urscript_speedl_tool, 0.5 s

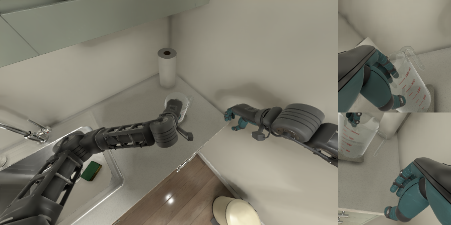R 268 450 227, 0 100 0, -29 0 96, 30, tips 15 24 124, 21 69 125, 4 69 125, -13 70 122. L 36 472 292, 7 94 33, -22 34 -92, 37, tips 15 -21 124, 22 -74 125, 4 -71 125, -12 -73 122. Base. Head 8 58. Camera 1526, 0 85 53, 100 0 0

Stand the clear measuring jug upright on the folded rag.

speedl(in_tool([0.000, 0.000, 0.000, 0.00, 0.00, 0.00]), a=5) # right
rq_move(173) # right
set_thumb([0.000, 0.000, 0.000]) # right
set_index([0.000, 0.000, 0.000]) # right
set_middle([0.000, 0.000, 0.000]) # right
set_ring([0.000, 0.000, 0.000]) # right
speedl(in_tool([0.000, -0.010, -0.029, 0.00, 0.00, 0.00]), a=5) # left
rq_move(154) # left
set_thumb([0.000, 0.000, 0.000]) # left
set_index([0.000, 0.000, 0.000]) # left
set_middle([0.000, 0.000, 0.000]) # left
set_ring([0.000, 0.000, 0.000]) # left
set_base([0.000, 0.000, 0.000])
set_head([0.00, 0.00])
